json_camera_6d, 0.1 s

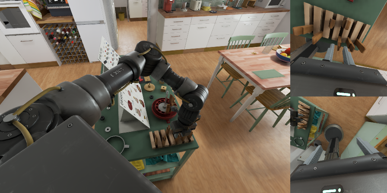R 338 167 173, 0 69 73, 78 45 -43, 110. L 181 205 665, 0 69 73, 97 -17 15, 28. Base. Head 38 46. Camera 735, 0 -69 -72
{"right": {"position": [0.338, 0.167, 0.173], "rotation": [0.622, -0.568, 0.539, 0.783, 0.452, -0.428], "gripper": 0.110}, "left": {"position": [0.181, 0.205, 0.665], "rotation": [-0.227, -0.707, 0.669, 0.974, -0.167, 0.154], "gripper": 0.028}, "base": [0.000, 0.000, 0.000], "head": [0.670, 0.811]}

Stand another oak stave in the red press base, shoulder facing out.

{"right": {"position": [0.337, 0.167, 0.174], "rotation": [0.622, -0.567, 0.539, 0.783, 0.452, -0.428], "gripper": 0.110}, "left": {"position": [0.182, 0.204, 0.666], "rotation": [-0.228, -0.707, 0.670, 0.974, -0.167, 0.154], "gripper": 0.000}, "base": [0.000, 0.000, 0.000], "head": [0.669, 0.811]}
